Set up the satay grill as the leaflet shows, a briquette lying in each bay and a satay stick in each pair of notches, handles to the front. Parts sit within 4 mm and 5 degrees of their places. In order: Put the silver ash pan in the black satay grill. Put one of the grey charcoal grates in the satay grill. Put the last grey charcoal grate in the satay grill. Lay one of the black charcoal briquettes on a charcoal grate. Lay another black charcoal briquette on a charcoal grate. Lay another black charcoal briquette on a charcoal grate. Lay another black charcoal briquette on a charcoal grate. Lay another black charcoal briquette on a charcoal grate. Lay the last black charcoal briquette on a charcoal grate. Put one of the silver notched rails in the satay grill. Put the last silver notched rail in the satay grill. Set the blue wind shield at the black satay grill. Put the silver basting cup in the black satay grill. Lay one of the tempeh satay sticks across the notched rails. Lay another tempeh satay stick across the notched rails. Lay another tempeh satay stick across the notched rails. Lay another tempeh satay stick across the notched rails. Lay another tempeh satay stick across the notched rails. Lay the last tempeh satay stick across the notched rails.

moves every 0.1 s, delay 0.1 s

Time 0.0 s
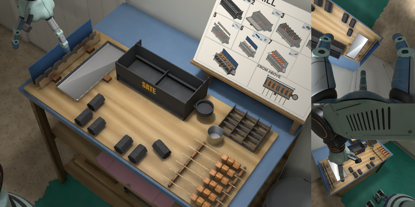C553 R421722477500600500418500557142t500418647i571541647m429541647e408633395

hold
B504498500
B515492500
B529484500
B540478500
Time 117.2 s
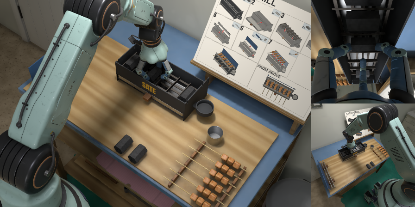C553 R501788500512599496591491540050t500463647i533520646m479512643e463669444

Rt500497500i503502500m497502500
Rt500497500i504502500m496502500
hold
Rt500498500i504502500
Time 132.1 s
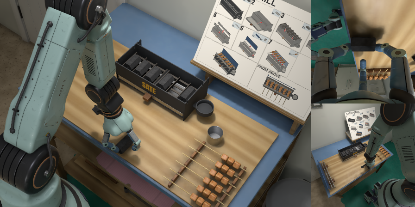C553 R477800437524596488590483539052t500462646i531521646m476514644e458654433

Ri491487497
hold
hold
R500492500
R501482502i492486497
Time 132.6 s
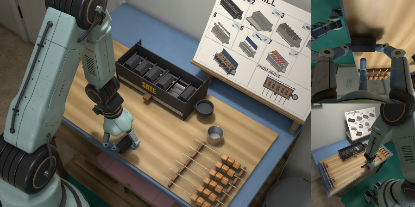C553 R477800437524596488590483539049t500463647i531522646m480512644e458654433

R507476508
R514475515
R521473523
R526471530500499500500
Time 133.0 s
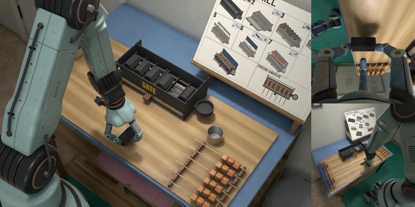C553 R481791440524596488590483539049t500463647i532521647m480512644e455647426

R528470534
R530472536
R531476536
R532478537
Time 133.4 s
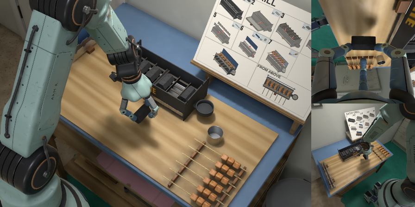C553 R493778454524596488590483540049t500463647i532520647m480512644e454644422

R532481538
R534484539
R533492538
R531501536i492486497
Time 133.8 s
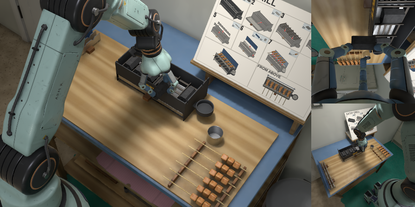C553 R507769471523596487590483540049t500463647i532520647m480512644e459649426

R525513529
R518522521
R510524512
R504521504
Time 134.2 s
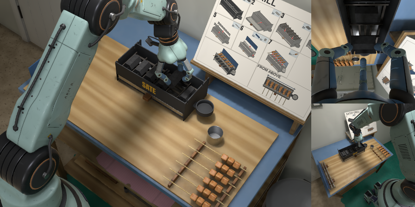C553 R519774484523596487590484540050t500463647i533520647m480512644e466660435

R501513501
hold
R500500500501500500500
hold
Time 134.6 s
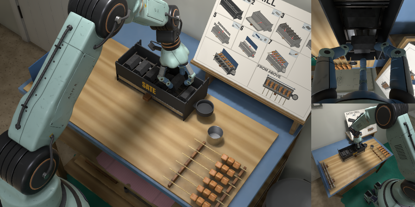C553 R520780485524596487590483540050t500463647i533520647m480512644e467664438

hold
R501504499498500501500
R503509498497500501500
R502512498
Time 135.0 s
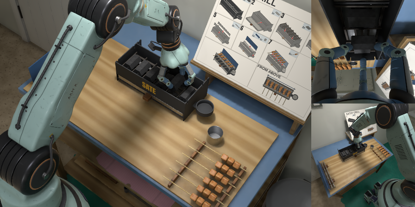C553 R520780485523596487590484540050t500463647i533520647m480512644e468665438

R501511500499500500500
R500510500
R500509500
R500505500
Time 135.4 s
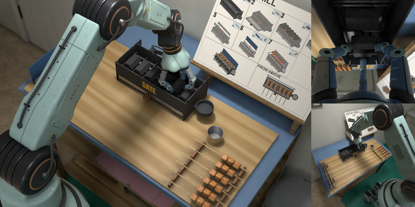C553 R521785485523596485590485540050t500463647i533520647m480512644e469668440

hold
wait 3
Rt500505499i495493498
Rt500501500i499500500
Rt500498500i502501500m498501500
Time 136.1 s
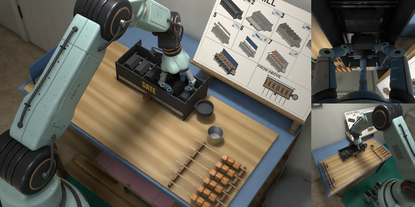C553 R521786485523596485590485540050t500463647i533520647m480512644e470669440

Rt500496500i504502500m496502500
Rt500495500i505502500m489506502
Rt500496499i505502499m488507502
Rt500499499i505503499m489506502
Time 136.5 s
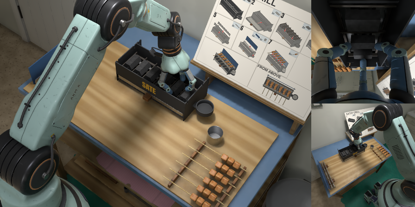C553 R521786485523596485590485540057t500458647i535520647m476514644e470669440

Rt500502499i505503499
Rt500502500m496502501
Ri505504500
Ri506504500
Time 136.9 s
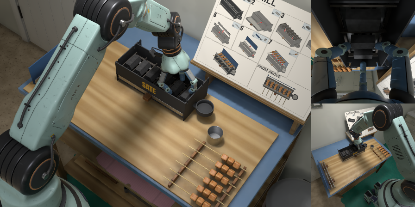C553 R521786484523596485590485540066t500458646i536520646m465520646e470669440

Ri506505500
hold
R501496501
R501489502i506505501
R500483502t500511500i491496501m510494500
R498481501
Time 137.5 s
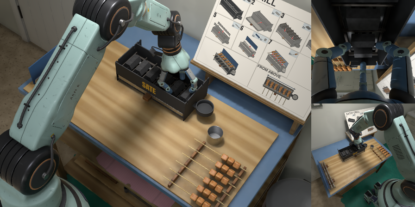C553 R521784484523596485590485540068t500459646i539521646m465520647e469668439

R493483503500496500500t500512500m510494500
R484486506501490501500t500512500i489493499m511494500
R474489511501484501500t500511500i489493499m510494500
R464492515502478501500t500510500i489493500m509495500
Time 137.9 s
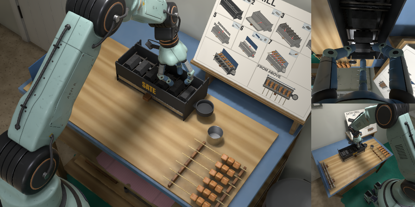C553 R517777486523596487587485546042t500473646i528516647m476514647e466662437

R457495518502474502500t500505500i490495500m505497500
R453497519502472502500t500503500i495498500m503498500
R452500520502471503500i498499499m502499499
R452502521502470503500t500505498i495497497m507496497
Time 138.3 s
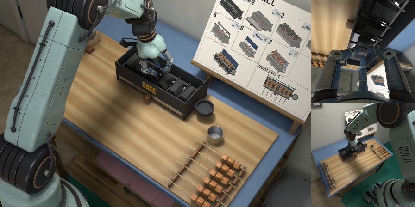C553 R499774494524597499564485575021t500482647i516510647m484509647e456656436

R452503521502470503500t500501500i499499500m501500500
R452504520502470504500
R453505520501471504500
R453506521501471504500
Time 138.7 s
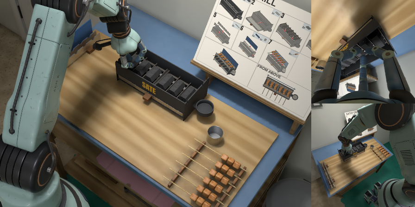C553 R478776504518598511524484596016t500484646i515508646m487508646e449654437

R452507521501470504500m499500500
R452508521500470504500
R453510521499470504500
R454511521499471504500
